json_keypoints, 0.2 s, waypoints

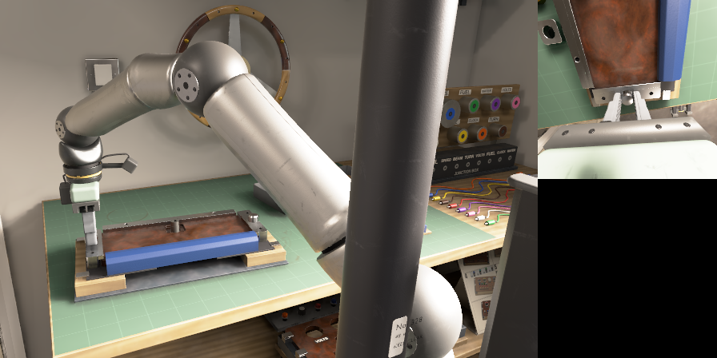R 600 302 924, 0 0 -100, -99 11 0, 22. Base. Camera -287 352 1333, 84 -43 -32, -44 -90 2
{"arm": {"points": [599.9, 301.5, 1044.0, 620.6, 299.2, 923.9, 578.8, 303.8, 924.0]}, "base": [0.0, 0.0, 0.000]}

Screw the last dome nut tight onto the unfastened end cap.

{"arm": {"points": [599.9, 301.5, 1044.5, 625.6, 299.4, 924.4, 573.7, 303.6, 924.5]}, "base": [0.0, -0.2, 0.000]}
